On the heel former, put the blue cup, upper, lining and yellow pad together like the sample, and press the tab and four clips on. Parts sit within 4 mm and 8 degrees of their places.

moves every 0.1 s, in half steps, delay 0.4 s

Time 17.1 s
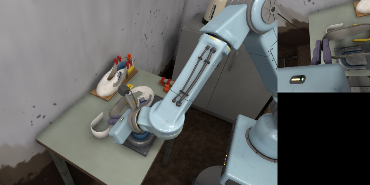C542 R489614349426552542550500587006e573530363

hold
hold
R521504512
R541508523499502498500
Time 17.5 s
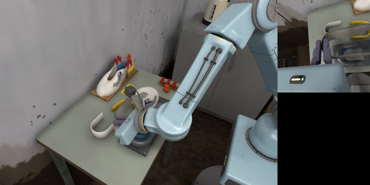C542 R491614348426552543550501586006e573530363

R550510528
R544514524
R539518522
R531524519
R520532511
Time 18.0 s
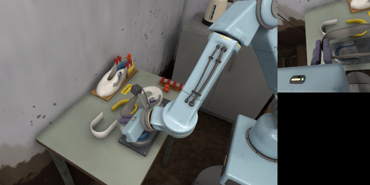C542 R498616352427553543551501586006e576527364

R510540507499502498500
R503540503
R501538502e470526507
R501536502
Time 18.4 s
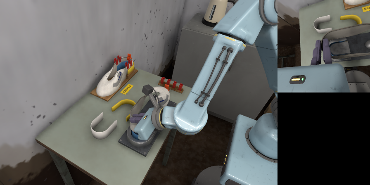C542 R505621356427553543551501586006e576527365

R497544503
R495528504
R500504500
hold
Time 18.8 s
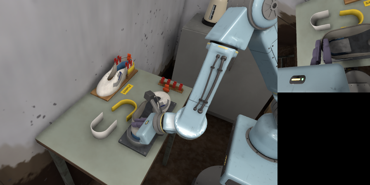C542 R506628356427553543551501586007e571532366

hold
R499496503
R499490503
hold
R498496501
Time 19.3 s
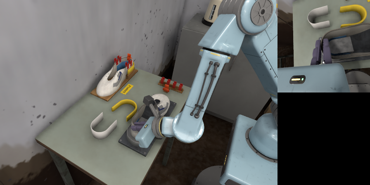C542 R505631356427553543552501586006e569534366

R498504501
R498510501
hold
R499504503
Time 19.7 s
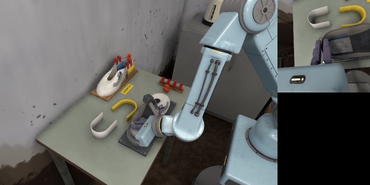C542 R505630357428554543552501586006e570533367

hold
hold
R501496502
R501490502
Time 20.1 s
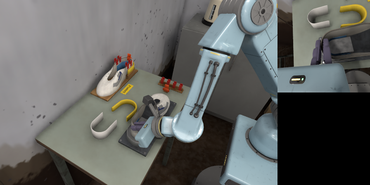C542 R505631356428554543552501586006e569534366

R502490499
R502496499
R500506500
R500512500
R500510500
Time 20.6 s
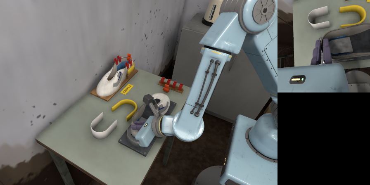C542 R506630357428554543552501585006e570533366

hold
R501510502
hold
hold
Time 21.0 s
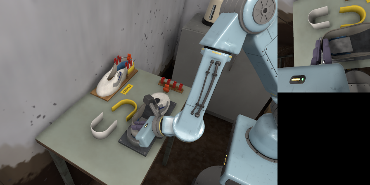C542 R506630356428554543552501586006e570533366

R500492500
R500486500
R499490503
R499498503
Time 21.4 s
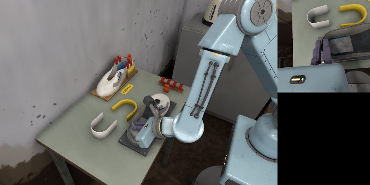C542 R506631356428554543552501586006e569534366

R499506503
R499512503
hold
R501506502
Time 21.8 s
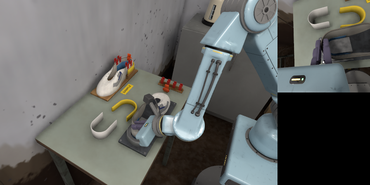C542 R506630357428554543552501586006e570533366

hold
hold
R499498503
R497492503
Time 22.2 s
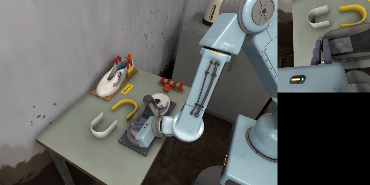C542 R506631356428554543552501586006e569533366

R495492502
hold
R496504502
R496510502
hold
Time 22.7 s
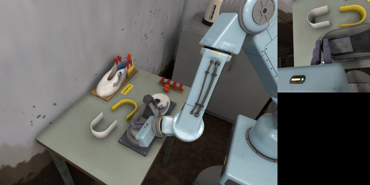C542 R505630357428554543552501586006e570533366

R497504503
hold
hold
R499496503
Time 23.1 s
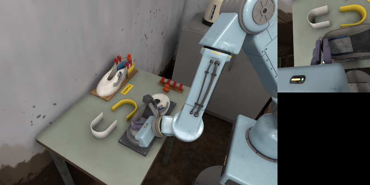C542 R505631356428555543552501585006e569533366

R503490501
hold
R504498498
R504508498
R502512499
hold
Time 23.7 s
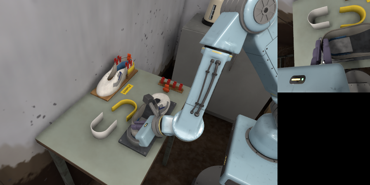C542 R506630357428554543552501586006e570532366

hold
hold
R500514500e487512506
R500526500e478522505
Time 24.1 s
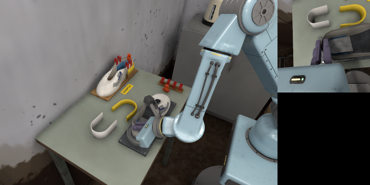C542 R506631356428554543552501586006e569534366

R498526501
R498530501
R496530502
hold
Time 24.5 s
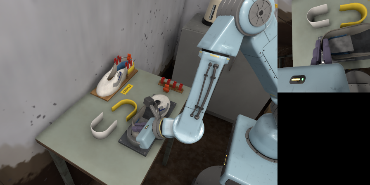C542 R506633356427553544552501586006e567535366

hold
hold
hold
R495516504499498492500
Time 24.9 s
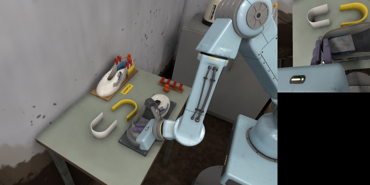C542 R506633356427552544552502585006e567536366

R495504504498498490500
R495492504496500491500
R500480500498500495500
R499488498
R500496500
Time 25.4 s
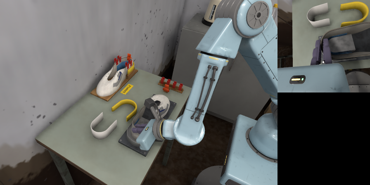C542 R506634356428555543551501586006e567536367

hold
hold
hold
R500500500497500499500
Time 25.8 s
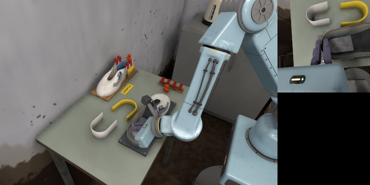C542 R505632356430558542551500586006e570533368

R499500503
R499504503497502499500
R500508500
R500506500
hold
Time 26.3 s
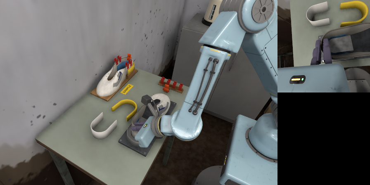C542 R506632356430559541551501586006e570533368

hold
R500512500
R500522500
R500524500
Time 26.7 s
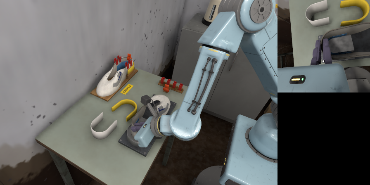C542 R505633356431559541552502585006e570534368

R500516500
R502510499
hold
hold
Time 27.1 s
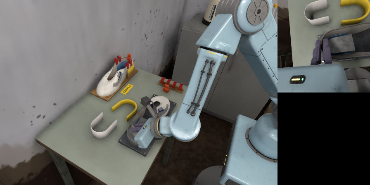C542 R505636357431559541552502585006e567536368

hold
R498500501500500500510
R498500501500500500508
R500500500
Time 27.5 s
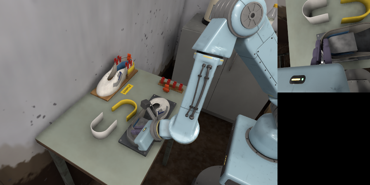C542 R506637356431559541552502585006e566537368

hold
hold
hold
R496470502500500500509
R485444505
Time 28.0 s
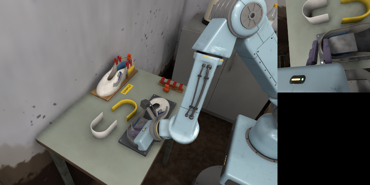C542 R506637357431559541552502585014e566537368

R440456512501500502500e509494509
R389488518503502503500e466534513
R367516521505502502500e440562508
R374524518505502502500e436570500
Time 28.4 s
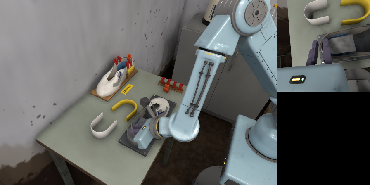C542 R504631357431559541552502585023e570533368

R401524514503502503500
R433518508
R469510503501500502500
R487506501
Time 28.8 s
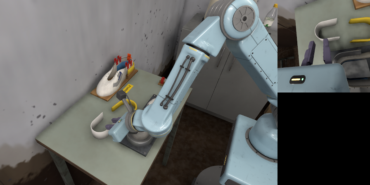C542 R479632361431557544553500585023e560543370

hold
hold
hold
R492518501
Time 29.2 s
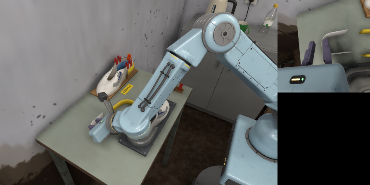C542 R470635362430556545554499584023e556549369

R486538502
R485546500
R490538498
R494530496
R496522495
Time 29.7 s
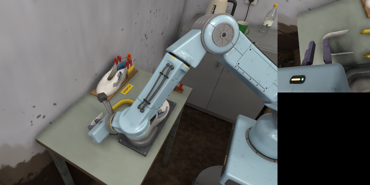C542 R469637363430556545554500584023e553553369

hold
hold
R500500500
hold
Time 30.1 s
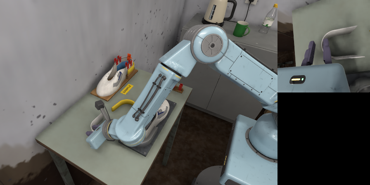C542 R467645362430556545554500584023e550558368

R500500500500502500476
hold
R500500500500500500500
R500500500
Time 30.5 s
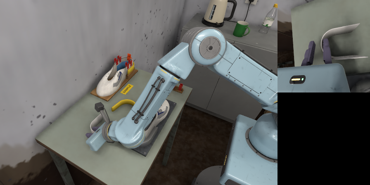C542 R466646362430556545554500584023e550558368

hold
hold
hold
hold
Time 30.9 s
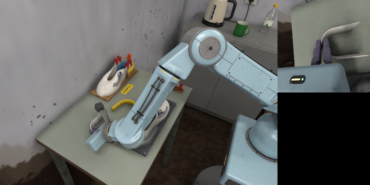C542 R467646362430556545554500584005e550558368

R502468499e511482506
R506434495e527458505
R521408484500498500500
R540404471
R566416452500498500500
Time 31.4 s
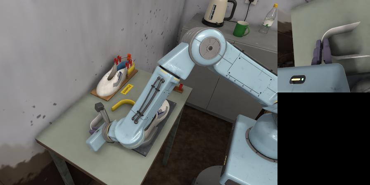C542 R467643362430556545554499584005e551557368

R585442439500496500500
R592474432500496500500e544450471
R589496435500496500500e529470471
R568508451e517482475
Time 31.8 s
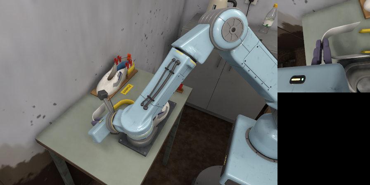C542 R475624355430556544553500585005e562541366

R545510469e507492481
R523510483499500498500
hold
R501502497
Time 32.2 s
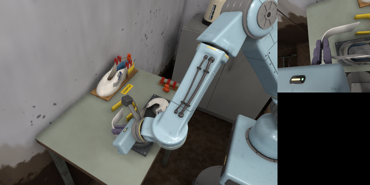C542 R493621342428555542550500586005e569533359

hold
hold
hold
R505522506498500501500
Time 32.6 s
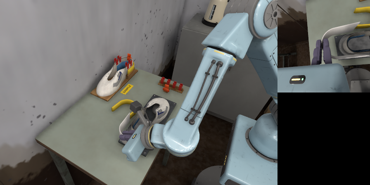C542 R496622340428556542550500586005e569533358

R512542517496502500500
R518546529
R522536538498500501500
R522528538
R519524533
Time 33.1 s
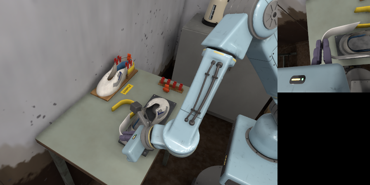C542 R497625341428556541550501586005e567535359

R514520522
R509516516
R504508509
hold
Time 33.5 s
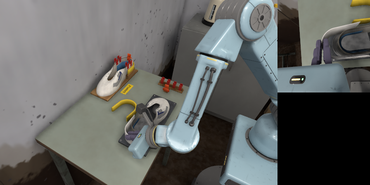C542 R501633348428557541551502586005e566536363

hold
hold
R499500498500500500510
R500500500500500500507
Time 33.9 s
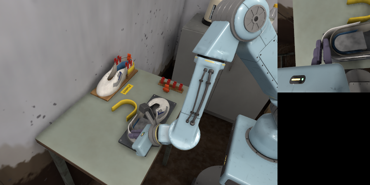C542 R503635351428557541551502586005e565537364

hold
R500500500
hold
hold
hold
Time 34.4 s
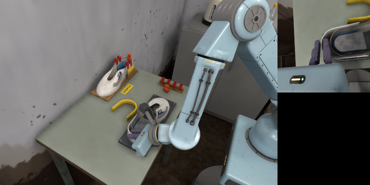C542 R503635351428557541551502586013e565537364

R501476502
R501456502e529472506
R498464495502502499500
R489488485502506499500
R485504476504508500500
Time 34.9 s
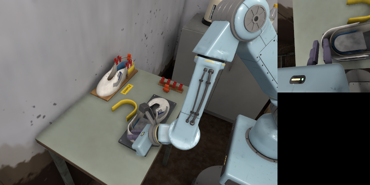C542 R503634351428557541551502586013e567536364

R485514476504508500500
R491532484502506499500
R499542498
R508532514
